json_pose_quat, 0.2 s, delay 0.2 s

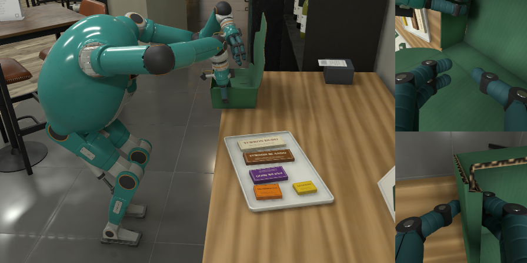R 546 -133 813, 15 12 -98, 0 99 12, 3, tips 0 -7 142, 12 12 146, -12 14 145. L 590 8 930, 33 -65 -68, -13 69 -72, 24, tips 0 21 145, 12 -19 147, -12 -21 146. Base. Camera 615 -1523 1487, -12 86 -50, 99 11 -3
{"right": {"position": [0.546, -0.133, 0.813], "rotation": [0.074, 0.003, 0.995, 0.061], "gripper": 0.003, "thumb": [0.000, -0.007, 0.142], "index": [0.012, 0.012, 0.146], "middle": [-0.012, 0.014, 0.145]}, "left": {"position": [0.590, 0.008, 0.930], "rotation": [0.129, -0.126, 0.909, -0.376], "gripper": 0.024, "thumb": [0.000, 0.021, 0.145], "index": [0.012, -0.019, 0.147], "middle": [-0.012, -0.021, 0.146]}, "base": [0.000, 0.000, 0.000]}

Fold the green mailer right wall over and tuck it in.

{"right": {"position": [0.546, -0.133, 0.811], "rotation": [0.074, 0.002, 0.996, 0.059], "gripper": 0.000, "thumb": [0.000, 0.009, 0.133], "index": [0.012, -0.003, 0.139], "middle": [-0.012, 0.001, 0.140]}, "left": {"position": [0.600, -0.106, 0.924], "rotation": [0.118, -0.077, 0.903, -0.406], "gripper": 0.013, "thumb": [0.000, 0.015, 0.145], "index": [0.012, -0.014, 0.147], "middle": [-0.012, -0.014, 0.146]}}
